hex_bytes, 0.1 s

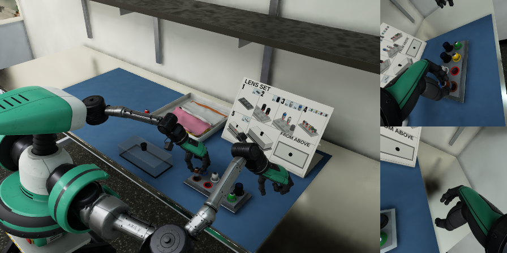R 265 762 767, 5 100 2, 99 -5 15, 45, tips 15 17 125, 24 77 125, 6 77 125, -10 40 66, -21 39 60. L 24 831 951, 2 100 -1, -99 2 11, 17, tips 15 -29 125, 24 -59 125, 6 -62 125, -10 -43 56, -22 -42 51. Base. Camera 906, 0 55 83, 100 0 0

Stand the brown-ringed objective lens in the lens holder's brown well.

80080080080080080088780080080080080080080080080080080080080080080080E809824800800800FCC800800800800800800800800800800800800800800800800800800
